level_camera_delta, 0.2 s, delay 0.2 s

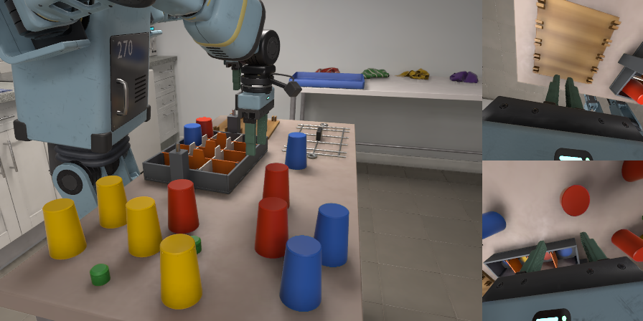R 33 262 748, 0 100 0, -35 0 -94, 67. L -17 230 1306, 0 100 -1, -28 -1 -96, 13. Base. Camera 386, 0 37 93, 100 1 0

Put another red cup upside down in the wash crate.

R539507447499500500500 L500500500 B500500500
